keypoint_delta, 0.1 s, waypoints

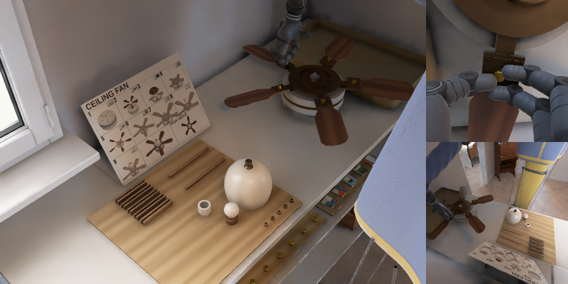R 253 1075 1681, -12 99 -7, -67 -13 -73, 0, tips 0 -12 157, 15 15 158, -15 -2 155. Base. Camera 1996, -2 66 75, 100 3 0

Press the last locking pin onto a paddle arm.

R496507494503501504503502504t500523484i500476489m500491493 B500500500
